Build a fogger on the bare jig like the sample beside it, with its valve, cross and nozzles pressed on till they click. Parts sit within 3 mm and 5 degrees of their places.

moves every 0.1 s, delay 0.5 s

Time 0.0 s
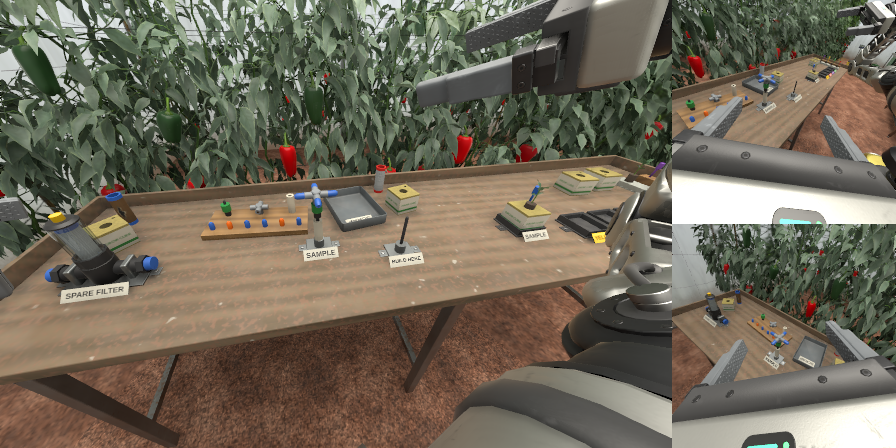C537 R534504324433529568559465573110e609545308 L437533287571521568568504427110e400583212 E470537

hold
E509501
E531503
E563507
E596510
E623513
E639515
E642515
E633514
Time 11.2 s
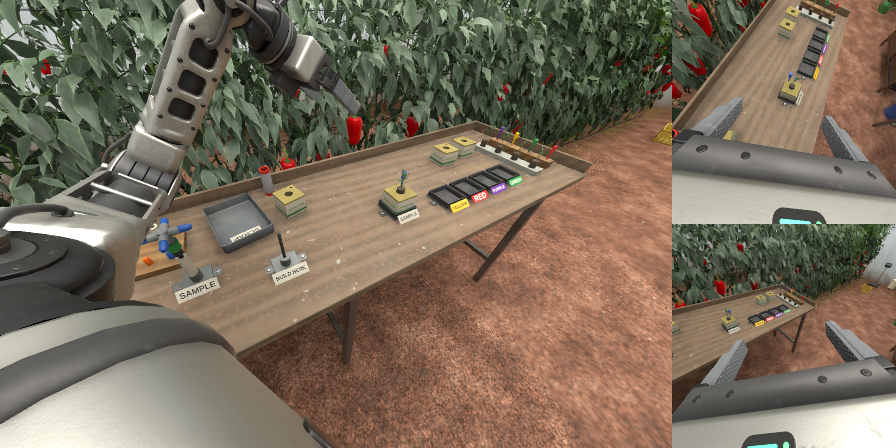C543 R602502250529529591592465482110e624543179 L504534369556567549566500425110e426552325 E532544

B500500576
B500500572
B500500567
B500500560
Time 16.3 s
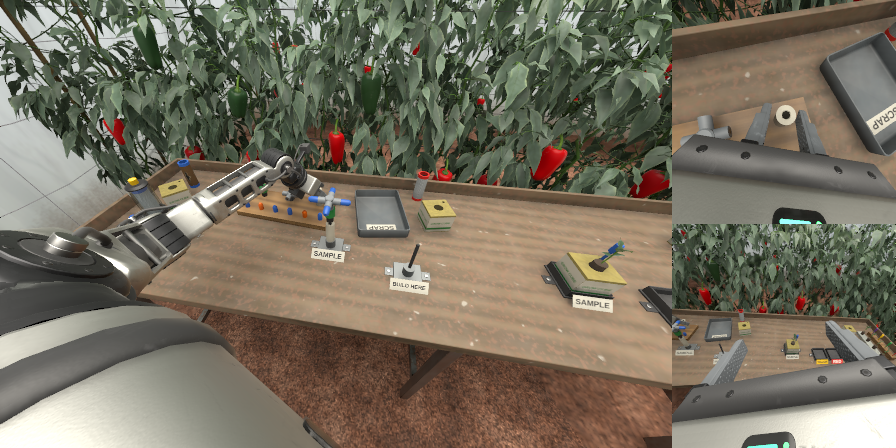C543 R602502250529529591592465482110e623543176 L491611400539578549578500437022e427574315 E532544

L499466496500501500500
L498456489500503500500
L497452482500505500500e486485501
L498452477500506500500
L499454473500506500500
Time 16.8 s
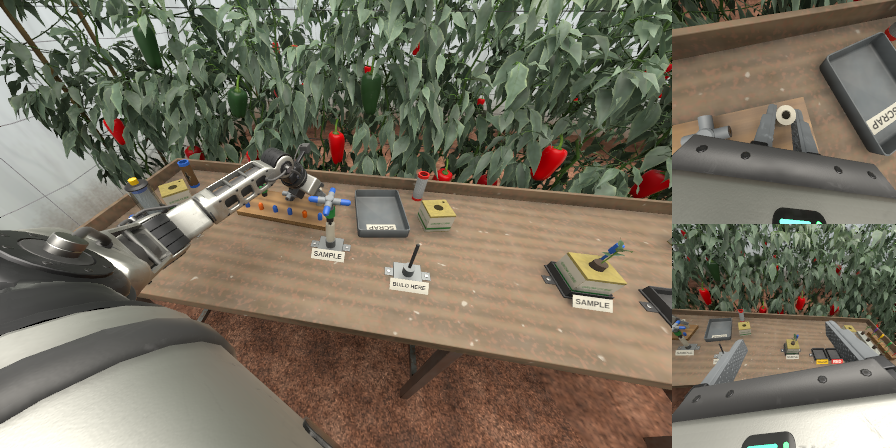C544 R602502250529529591592465482110e623543176 L491609399539578549578500437022e426573315 E532544

L500456469500506500500
L503460465499506500500
L506464462499506500500
L509469458500506500500
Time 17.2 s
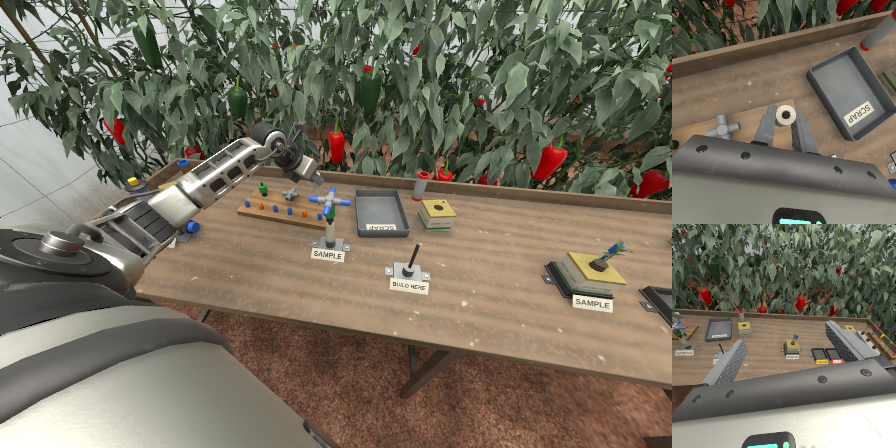C543 R602502250529529591592465482110e623543176 L490588392542578547574500433022e420566316 E532544

L513474455500506500500
L518480454499506500500
L523486454499506500500
L528493454499506500500
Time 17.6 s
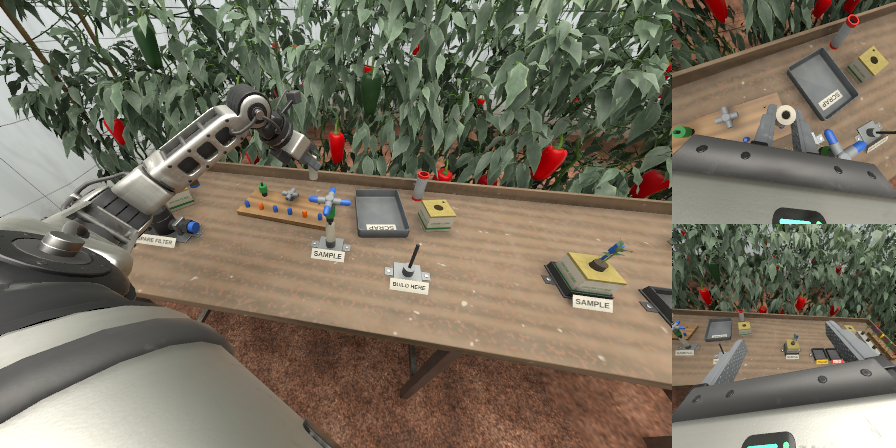C543 R602502250529529591592465482110e623543176 L491570378546578543568500427022e414559315 E532544

L532499456500505499500
L535505460500505499500
L538511464500506500500
L540516468499506500500
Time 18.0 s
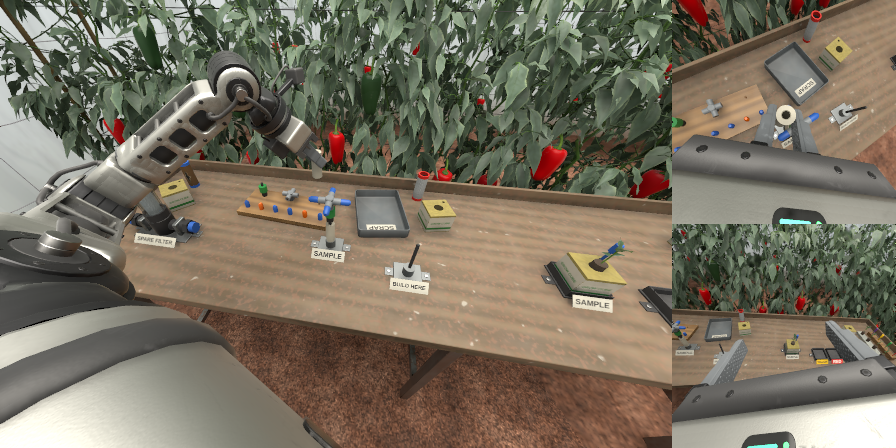C543 R602502250529529591592465482110e623543176 L497561361549578539562501422022e414556316 E532544

L541520472499506500500
L540525476500506500500
L539529481500506499500
L534529486500505499500
